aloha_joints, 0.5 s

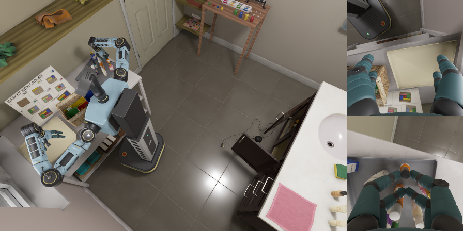R joints 107 73 -120 77 -92 78 6, 475 -546 889, 0 -18 -98, -100 2 0, 10, tips 19 -13 130, 19 14 130, -19 6 128, -19 -5 128. L joints 133 87 -114 131 -77 100 105, 346 314 1022, 4 -3 -100, 50 87 0, 112, tips 19 66 131, 19 -66 131, -19 -66 131, -19 66 131. Torso joints 663. Base. Camera -587 425 2210, 17 -41 -90, -94 -33 -3
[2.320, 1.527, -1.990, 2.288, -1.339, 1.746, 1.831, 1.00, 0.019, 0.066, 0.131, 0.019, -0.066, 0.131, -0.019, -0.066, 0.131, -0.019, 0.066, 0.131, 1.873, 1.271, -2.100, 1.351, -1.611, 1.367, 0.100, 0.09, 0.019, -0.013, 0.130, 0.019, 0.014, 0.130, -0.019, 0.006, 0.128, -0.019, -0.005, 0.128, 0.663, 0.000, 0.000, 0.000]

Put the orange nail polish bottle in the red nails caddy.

[2.319, 1.527, -1.990, 2.287, -1.339, 1.745, 1.831, 1.00, 0.019, 0.066, 0.131, 0.019, -0.066, 0.131, -0.019, -0.066, 0.131, -0.019, 0.066, 0.131, 2.061, 1.261, -1.964, 1.447, -1.610, 1.710, 0.235, 0.00, 0.019, -0.001, 0.126, 0.019, -0.004, 0.122, -0.019, -0.003, 0.123, -0.019, 0.005, 0.123, 0.663, 0.000, 0.000, 0.000]
